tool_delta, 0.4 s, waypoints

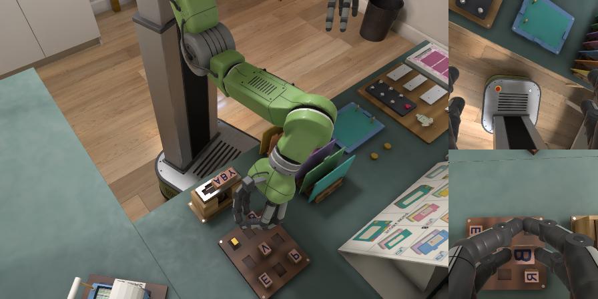R 56 661 302, -38 87 -32, -60 3 80, 0, tips 18 -6 146, 18 6 147, -18 18 146, -18 -20 146. L 332 548 847, 11 94 -33, -47 -24 -85, 126, tips 18 74 147, 18 -74 147, -18 -74 147, -18 74 147. Base. Camera 805, 1 81 59, 100 -1 0

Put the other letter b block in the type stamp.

R510603505499500500500t500503499i500495498m500495498r500505498 L500500500500500500500 B500500500
